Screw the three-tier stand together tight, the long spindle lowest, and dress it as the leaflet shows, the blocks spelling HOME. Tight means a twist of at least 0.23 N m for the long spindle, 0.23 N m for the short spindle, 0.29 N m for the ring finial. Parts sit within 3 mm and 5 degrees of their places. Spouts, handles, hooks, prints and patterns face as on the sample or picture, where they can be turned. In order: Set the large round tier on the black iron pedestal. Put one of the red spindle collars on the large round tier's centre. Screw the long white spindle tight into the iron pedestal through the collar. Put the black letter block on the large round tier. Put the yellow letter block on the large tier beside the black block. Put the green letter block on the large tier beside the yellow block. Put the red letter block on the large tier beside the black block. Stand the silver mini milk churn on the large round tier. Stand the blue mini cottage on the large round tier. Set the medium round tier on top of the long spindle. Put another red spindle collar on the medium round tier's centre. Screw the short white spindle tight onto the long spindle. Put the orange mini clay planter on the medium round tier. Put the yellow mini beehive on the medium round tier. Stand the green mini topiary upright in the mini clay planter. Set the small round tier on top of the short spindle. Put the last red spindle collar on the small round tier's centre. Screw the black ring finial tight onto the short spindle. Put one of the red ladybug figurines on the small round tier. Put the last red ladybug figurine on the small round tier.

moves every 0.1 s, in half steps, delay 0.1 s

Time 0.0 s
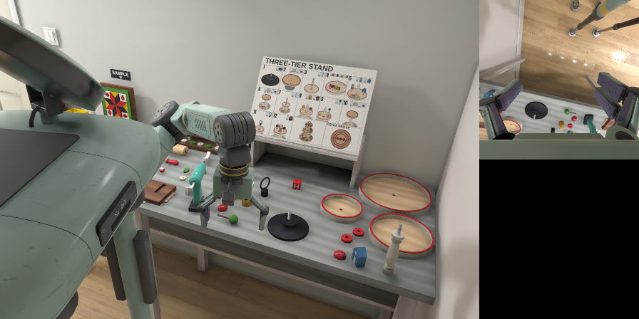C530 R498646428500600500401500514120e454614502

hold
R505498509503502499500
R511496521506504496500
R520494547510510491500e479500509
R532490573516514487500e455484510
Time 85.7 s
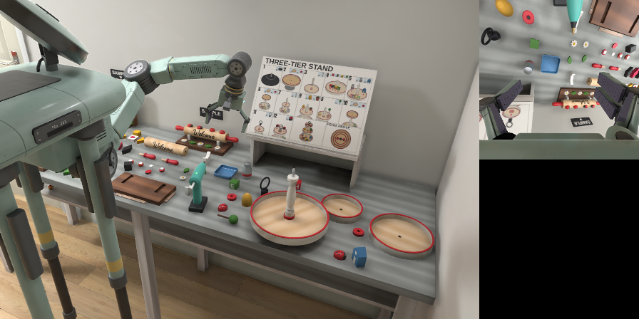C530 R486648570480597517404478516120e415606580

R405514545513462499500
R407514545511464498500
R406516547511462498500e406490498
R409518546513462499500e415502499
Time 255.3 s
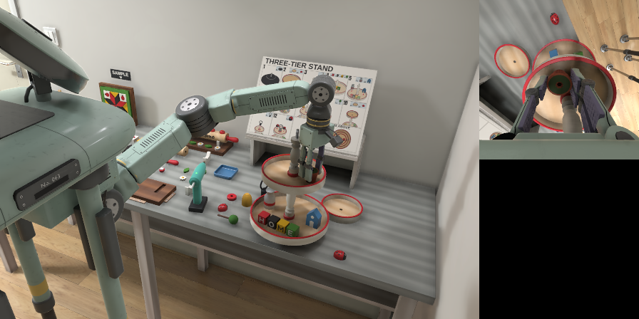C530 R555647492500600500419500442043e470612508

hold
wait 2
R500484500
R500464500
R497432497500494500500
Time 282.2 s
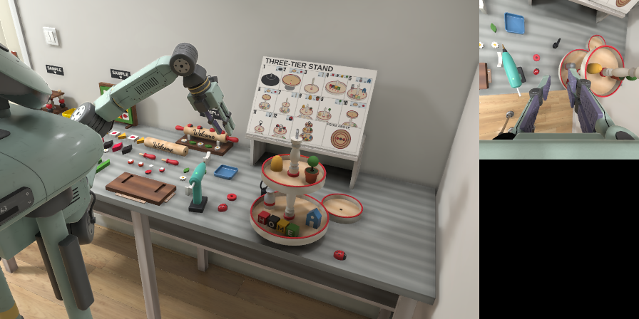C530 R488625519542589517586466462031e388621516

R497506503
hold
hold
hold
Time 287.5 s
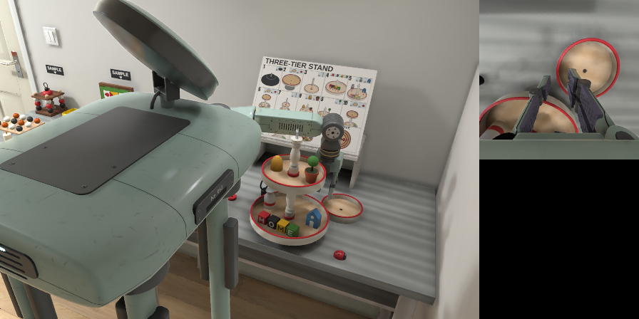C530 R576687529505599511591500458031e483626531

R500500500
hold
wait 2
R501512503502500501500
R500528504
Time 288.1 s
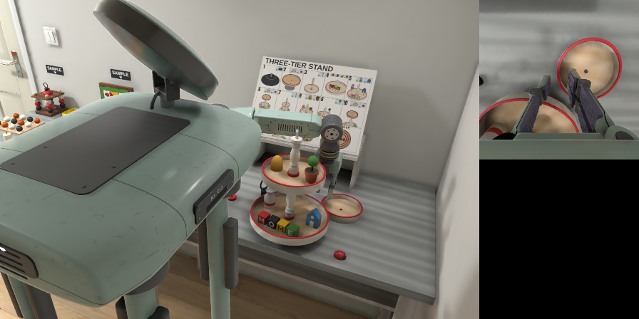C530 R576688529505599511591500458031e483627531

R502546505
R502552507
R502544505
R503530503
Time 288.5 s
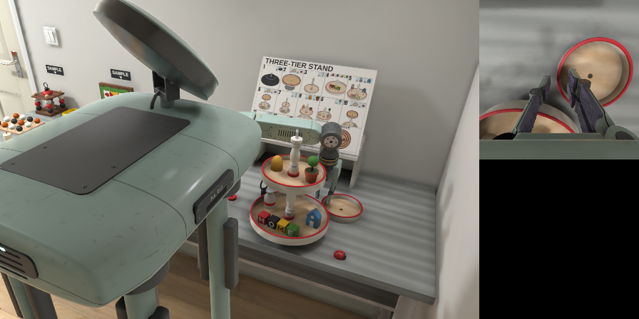C530 R576695531505599511591501458031e483630532

R501516503
hold
hold
R500498500500500500469
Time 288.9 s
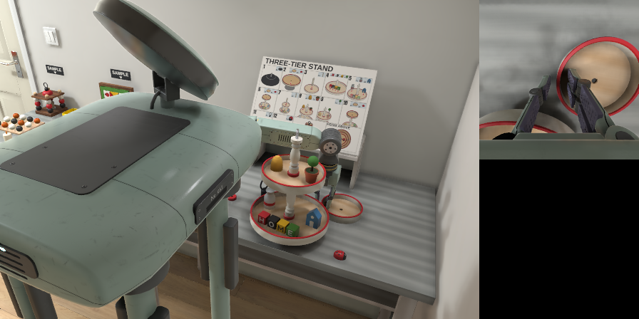C530 R577700531505599511591500458031e484632532

hold
hold
hold
hold
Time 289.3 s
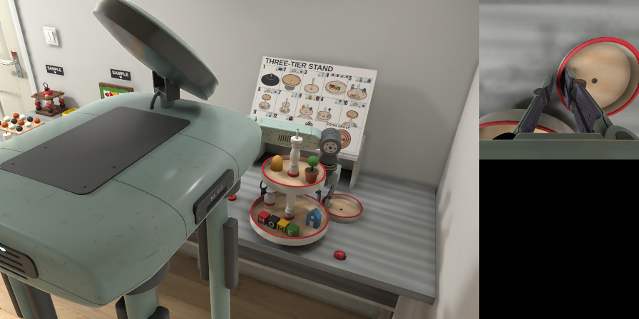C530 R577700531505599511591500458017e484632532

hold
hold
hold
hold
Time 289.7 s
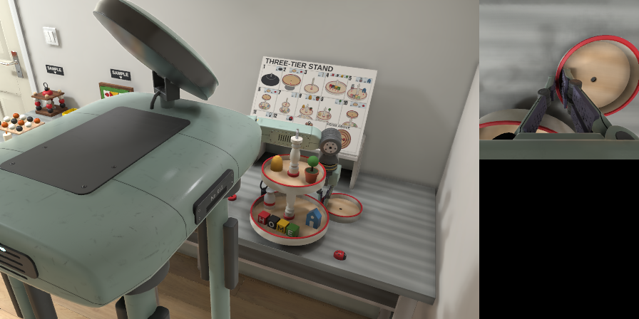C530 R577700531505599511591501458010e484632532

hold
hold
hold
R499486497
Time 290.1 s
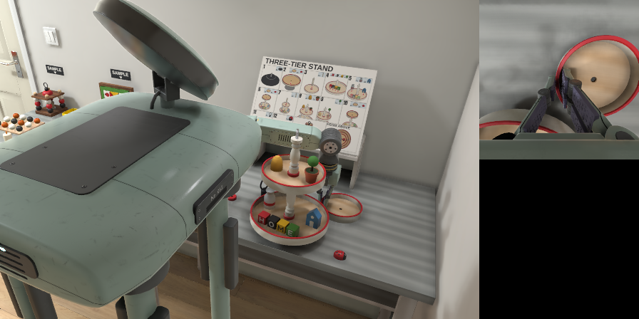C530 R577700531505599511591501458010e484632532

R497468497
R495436496500506500500
R492414499500514500500
R490396505498522499500
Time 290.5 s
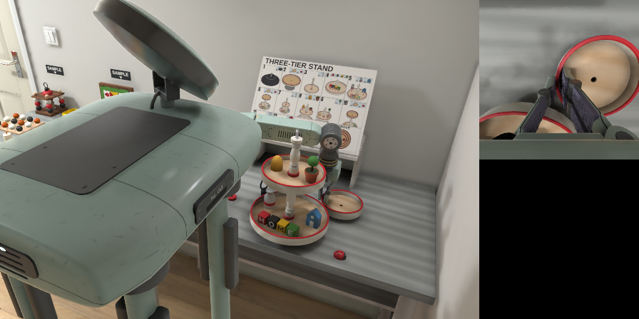C530 R576693531505599511590501457010e483629532

R485392511498526499500
R483388515498528499500
R483390515500526500500
R483392515500526500500
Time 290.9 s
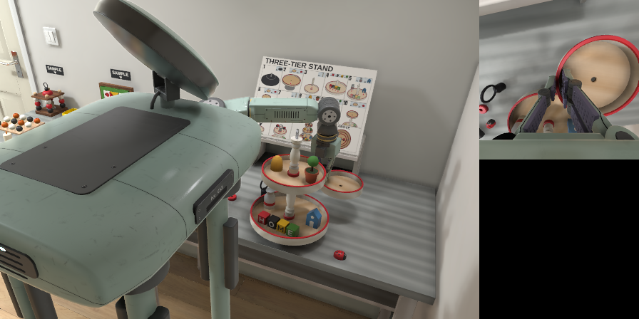C530 R574674532507599510583500444010e479620530

R483394517501526498500
R483390517501528498500e492472488
R481390516501528498500
R482392514500528500500
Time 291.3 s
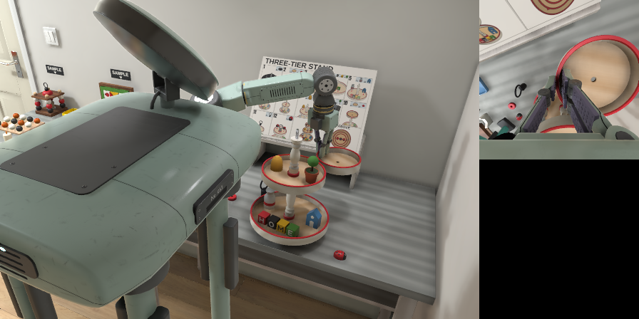C530 R570652535510599508571499429010e477613527

R479392511501528498500
R475392503501530498500
R472394500501530496500
R468404489501528496500
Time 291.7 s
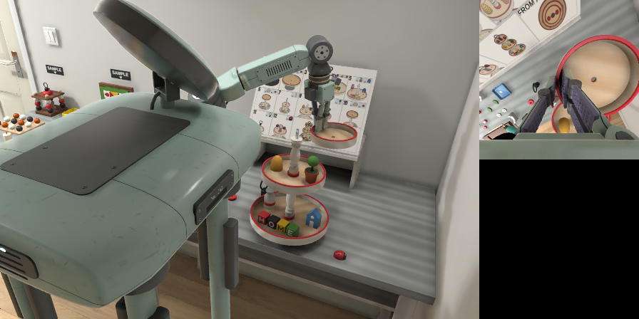C530 R565627538513599506552498415010e477605524

R464420477501526496500
R458442458500524496500
R454464443499522497500
R442478430500526500500
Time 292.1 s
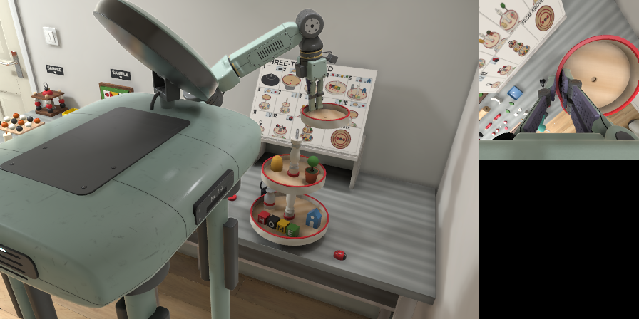C530 R559611535516599505537498407010e473600521

R434484427501528503500
R436494438502528507500
R448504456500524511500e468498494
R469512475499518508500e478498496
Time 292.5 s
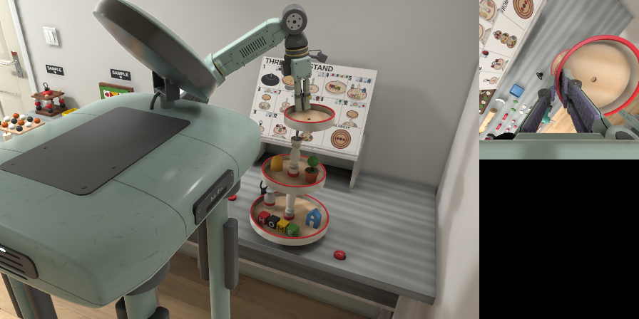C530 R545606520517599503517500401010e463600520

R485514488499510504500
R493510495499504502500
hold
hold
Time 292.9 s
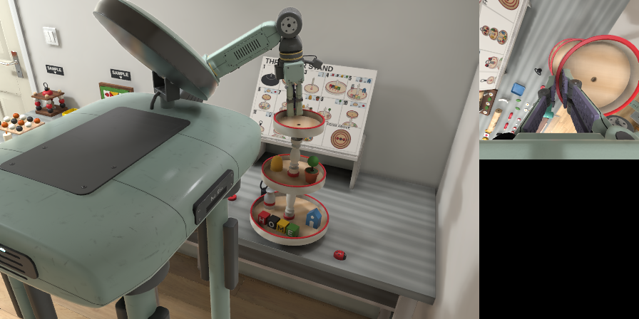C530 R541608516513599502508501400010e459600520

hold
hold
R499504502
R499508502
hold
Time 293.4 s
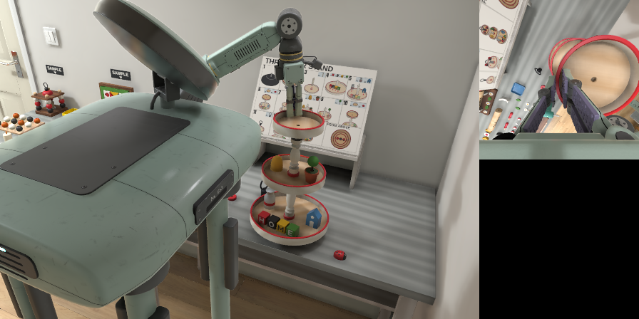C530 R541609516513599502508501400010e459600520

hold
R500500500
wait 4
R498502499
R498504499
R498506499
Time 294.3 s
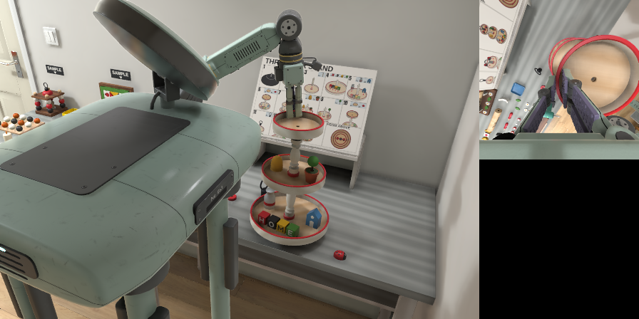C530 R541610517513599502508501400010e459601520

R500508500
R500510500
R500510500
R500510500
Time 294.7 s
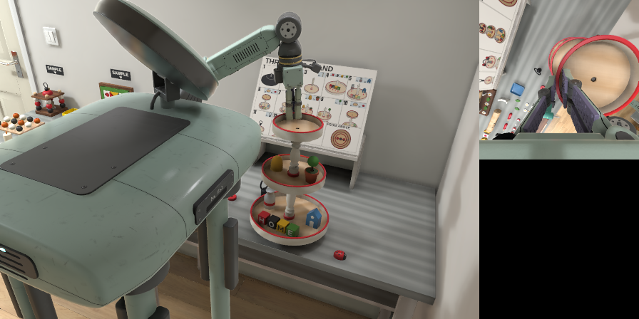C530 R541611517513599502508501400010e458602520

R500510500
R500512500
R500510500
R500510500
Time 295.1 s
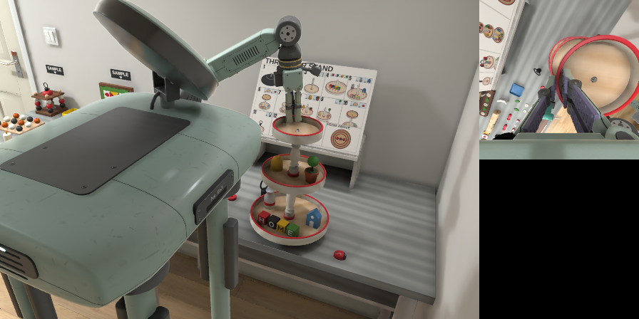C530 R541614517513599502508501400010e457603521

R500510500
R500510500
R500510500
R500510500
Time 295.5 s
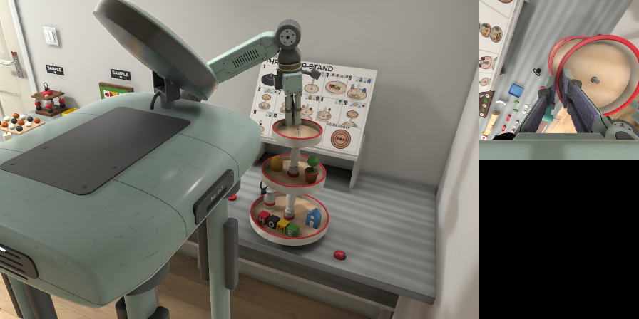C530 R541616517513599502508501400010e457604521

R500510500
R500512500
R500510500
R500500500500500500500
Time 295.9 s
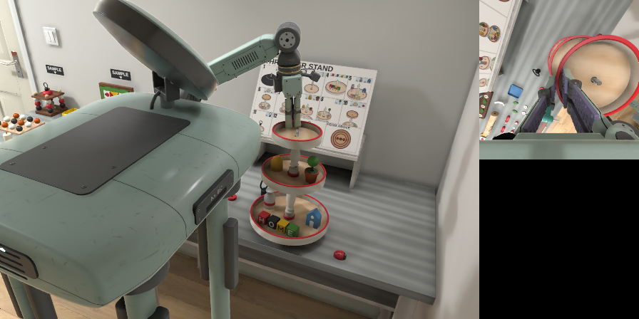C530 R541618517513599501508500400010e456605522

hold
hold
hold
R500498500
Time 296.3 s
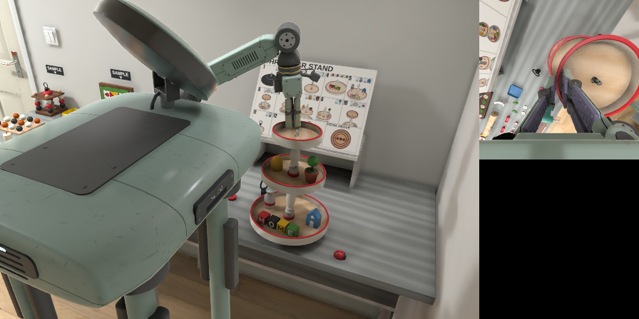C530 R541618517513599501508500400010e456605522

R500498500500500500512
hold
R500500500
hold
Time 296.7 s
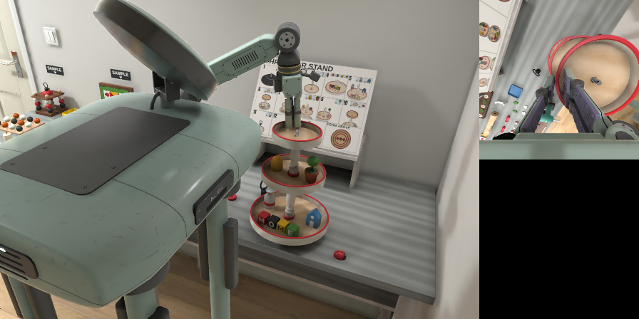C530 R541617517513599501508500400019e456605522

hold
hold
R498482499
R496464500
R491450501501500496500
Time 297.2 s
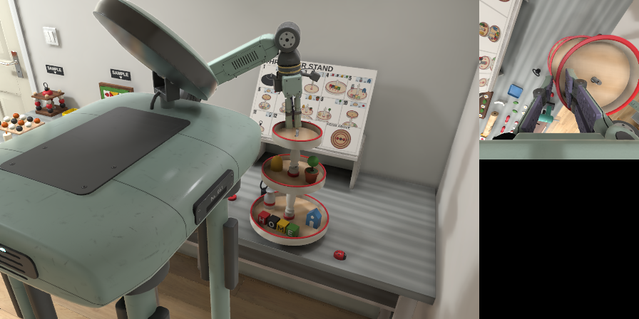C530 R540616517513599501508500400022e456604522

R484450507503500493500
R469464520503500493500
R454488536500500494530
R435518550500500500500e441526498
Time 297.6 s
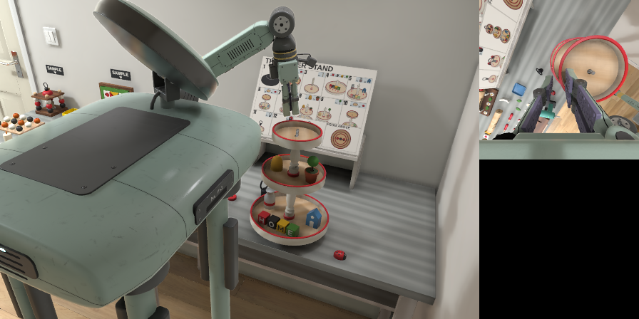C530 R537607518517599503508501400022e455601520

R422544556498500506500e427524489
R418566550497500507500e411520476
R425580537498500506500e411528474
R432592525e410528467
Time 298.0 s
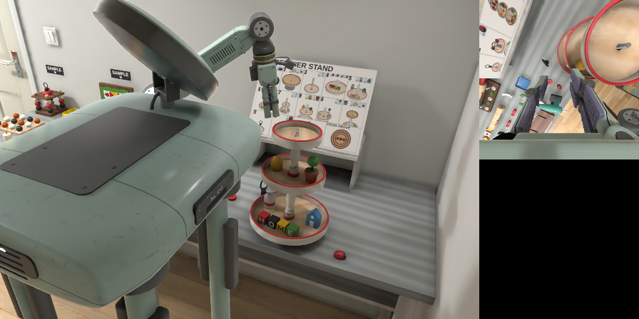C530 R523614529515599501508500400045e440606518

R440600517e417542472
R443602514e423542468
R447604516e430540466
R450604517500498500500e439546470
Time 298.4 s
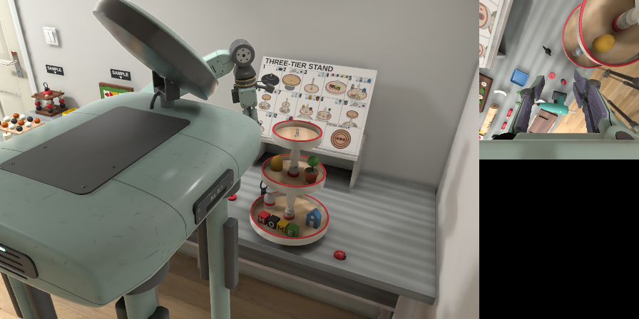C530 R509635533514599501508500400052e422614511

R454606519
R455610521
R459610523
R465610518
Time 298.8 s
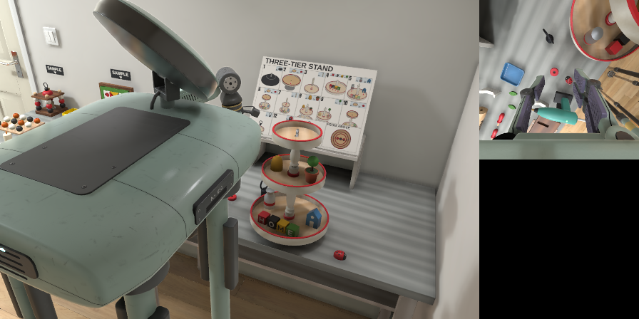C530 R500657537515599501509500400052e411626506

R471610514
R479598509501500498500
R487584506
R492562503
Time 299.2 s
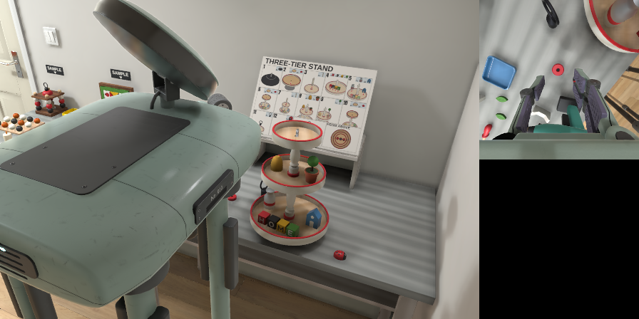C530 R494679540515599501509500400052e405640503

R497538501
R500518500
hold
hold
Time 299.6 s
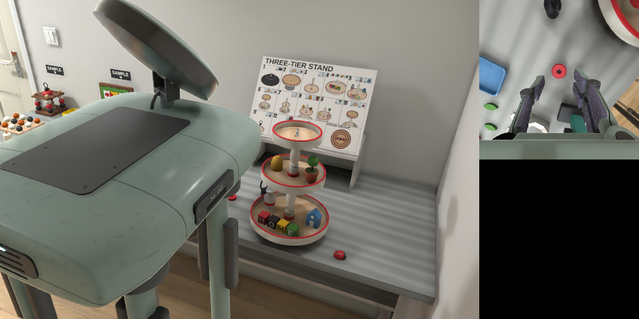C530 R493689541516599501508500400052e403645502

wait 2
R502512501
R504526501500498500500
R506544500
R508552501
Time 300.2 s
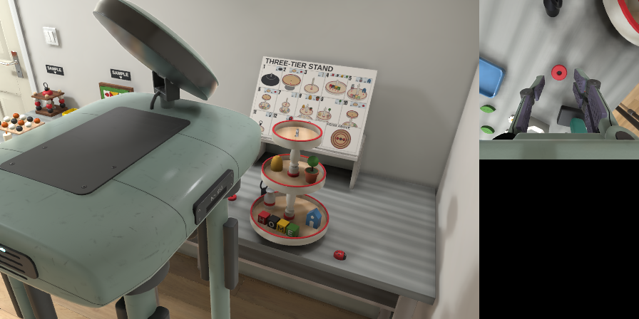C530 R493692541515599501509500400052e403646502

R508546501
R506530500
R502514501
hold
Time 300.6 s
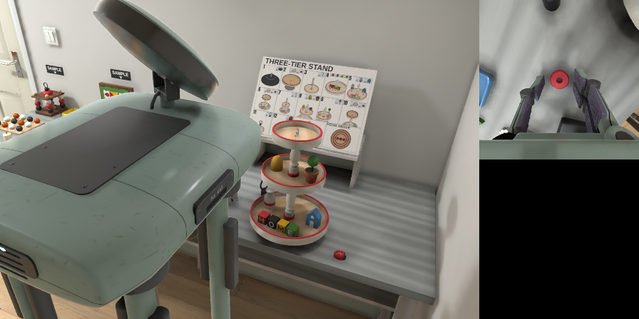C530 R495700541516599501510500400052e404650502

hold
R500500500499500502479
hold
R500500500500500500500
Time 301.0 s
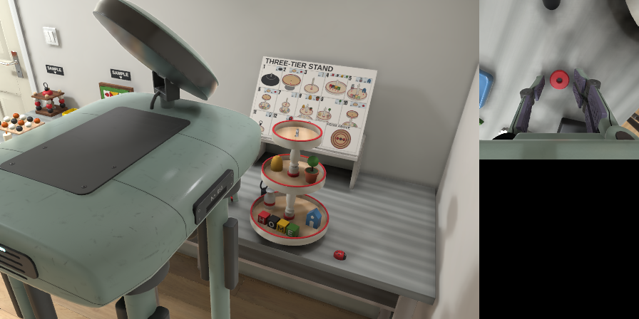C530 R495700541515599501509500400052e404651502

hold
hold
hold
hold
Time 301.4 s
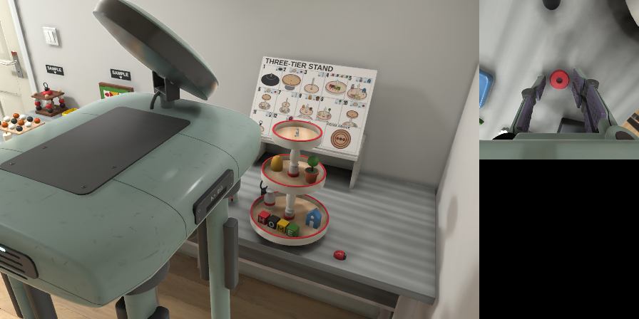C530 R495700541515599501510500400048e404651502

hold
hold
hold
R500500500500500500496
hold
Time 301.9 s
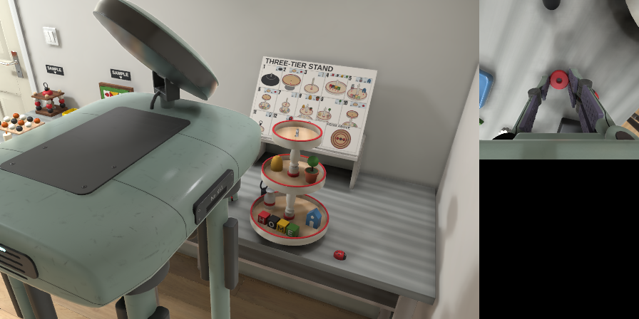C530 R495700541515599501510500400034e404651502

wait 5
R500502500
hold
hold
R498488499
R496468499
R495438496
